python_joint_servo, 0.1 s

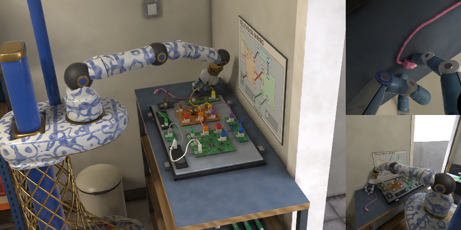R joints -15 82 -1 31 34 79 -119, 618 294 12, -28 49 -83, -47 68 56, 36, tips 0 28 102, 21 12 147, -22 12 147. Torso joints 590. Base. Camera 107 -1742 1053, 15 86 -49, 98 -21 -6
arm.servo_j([-0.270, 1.428, -0.013, 0.543, 0.599, 1.377, -2.077])
arm.gripper.move(0.036)
arm.move_thumb(0.000, 0.028, 0.102)
arm.move_index(0.021, 0.012, 0.147)
arm.move_middle(-0.022, 0.012, 0.147)
torso.move(0.590)
base.move(0.000, 0.000, 0.000)

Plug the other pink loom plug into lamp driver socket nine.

arm.servo_j([-0.270, 1.420, -0.012, 0.560, 0.601, 1.367, -2.080])
arm.gripper.move(0.035)
arm.move_middle(-0.022, 0.012, 0.146)
